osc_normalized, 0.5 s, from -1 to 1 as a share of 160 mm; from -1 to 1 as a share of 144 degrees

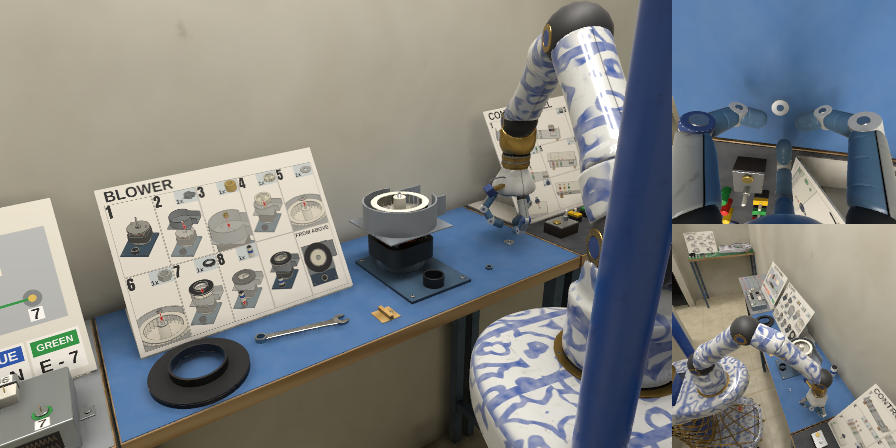R 541 -187 853, 0 1 -100, 98 -18 0, 32, tips 0 -28 133, 19 11 132, -19 11 131. Base. Camera -359 518 1351, 88 -28 -39, -33 -94 -7

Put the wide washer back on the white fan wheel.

[-0.028, 0.019, -0.119, -0.003, -0.001, 0.000, 0.54, 0.000, 0.000, 0.000, 0.000, 0.000, 0.000, 0.000, -0.002, 0.007, 0.000, 0.000, 0.000]
